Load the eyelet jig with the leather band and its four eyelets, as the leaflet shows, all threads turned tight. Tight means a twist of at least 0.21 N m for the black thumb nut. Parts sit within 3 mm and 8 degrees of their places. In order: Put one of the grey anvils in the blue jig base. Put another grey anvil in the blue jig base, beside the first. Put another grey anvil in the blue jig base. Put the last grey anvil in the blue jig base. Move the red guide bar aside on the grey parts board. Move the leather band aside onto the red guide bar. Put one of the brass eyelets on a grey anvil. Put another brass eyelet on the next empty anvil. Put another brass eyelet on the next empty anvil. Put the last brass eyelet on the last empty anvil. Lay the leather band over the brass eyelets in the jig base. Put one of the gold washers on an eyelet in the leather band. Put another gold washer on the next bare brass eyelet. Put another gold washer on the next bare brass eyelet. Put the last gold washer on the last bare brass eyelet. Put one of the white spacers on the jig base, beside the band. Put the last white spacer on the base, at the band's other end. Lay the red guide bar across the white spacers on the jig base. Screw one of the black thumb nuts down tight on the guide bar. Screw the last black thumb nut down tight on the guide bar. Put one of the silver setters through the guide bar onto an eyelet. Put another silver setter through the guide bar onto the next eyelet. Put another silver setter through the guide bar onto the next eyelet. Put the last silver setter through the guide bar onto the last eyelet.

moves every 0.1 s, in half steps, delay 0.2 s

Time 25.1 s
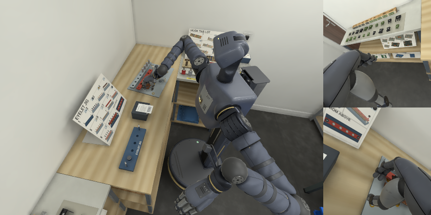C549 R484717493500600500408500539040t515519624i523574625m506574625r490540566l479539560e555645541 L531668284500600500591500542096t515512623i521394624m504394625r487393622l472396602e619663274

R543500601501512498500e593450495
R544502599500512500500
R545504598500510500500
R546508596500510500500
R543516589500508500500
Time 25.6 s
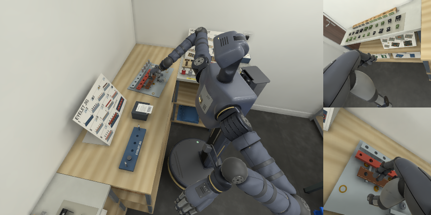C549 R495717520500600500412500548040t515519624i523574625m506574625r490540566l479539560e579631540 L531668284500600500591500542096t515512623i521394624m504394625r487393622l472396602e619662275

R538524576500506500500
R532530563
R523536544
R514538526
R505528511
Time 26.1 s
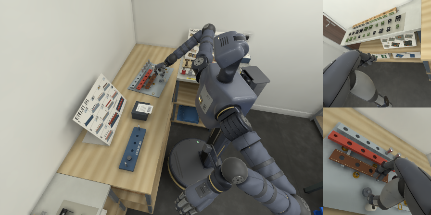C549 R504724537500600500414500551040t515519624i523574625m506574625r490540566l479539560e587626537 L531668284500600500591500542096t515512623i521394624m504394625r487393622l472396602e619662275

R501512503
R500502500
hold
hold
R500518500
R500534500
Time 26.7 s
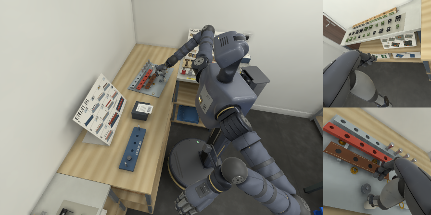C549 R504728538500600500414500551040t515519624i523574625m506574625r490540566l479539560e587628537 L531668284500600500591500542096t515512623i521394624m504394625r487393622l472396602e619662275

R498542499
R500542500
R500534500
R501524498
R501512498
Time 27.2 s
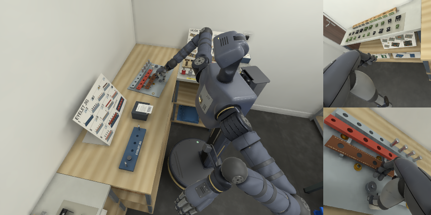C549 R504737538500600500414500551040t515519624i523574625m506574625r490540566l479539560e583635540 L531668284500600500591500542096t515512623i521394624m504394625r487393622l472396602e619662275

hold
hold
R500500500t500504500i500496500m500496500
Rt500505500i500495500
Rt500505500i500495500m500496500
Rt500504500i500495500m500496500
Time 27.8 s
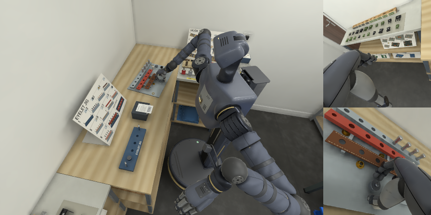C549 R504739538500600500414500551036t515521624i523572625m506573625r490540566l479539560e582636540 L531668284500600500591500542096t515512623i521394624m504394625r487393622l472396602e619662275

Rt500504500i500495500m500496500
Rt500504500i500495500m500496500
Rt500504500i500494500m500496500
Rt500502500i500499500m500496500
Ri500498499m499500500
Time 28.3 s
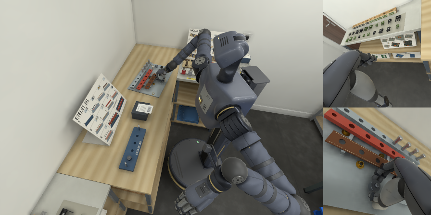C549 R504739538500600500414500551024t515527625i524565626m506567625r490540566l479539560e582636540 L531668284500600500591500542096t515512623i521394624m504394625r487393622l472396602e619662275

Rt501509498i499496499m500498499r500500499l500500499
Rt502517495i499492497m500494497r500500497l500500497
Rt502521494i499489497m500491497
Rr500500497l501500497
Ri498489497r500500497l501501497
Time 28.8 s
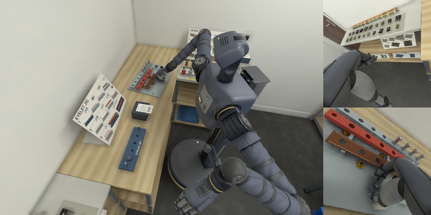C549 R504739538500600500414500551021t515529624i524564625m506565625r490540564l479539558e582636540 L531668284500600500591500542096t515512623i521394624m504394625r487393622l472396602e619662275

hold
Rt502519494r500500497l500500498
Rr500500497l500500498
hold
R500496500
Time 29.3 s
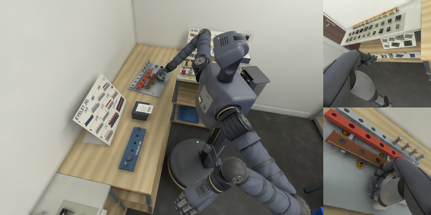C549 R504739538500600500414500551020t515529624i524564626m506565625r490540559l479540554e582636540 L531668284500600500591500542096t515512623i521394624m504394625r487393622l472396602e619662275

R500488500r500501498l500501498
R500474500
R499460497
R495446489r499501499l500501499e518474491
R489436481e517472490
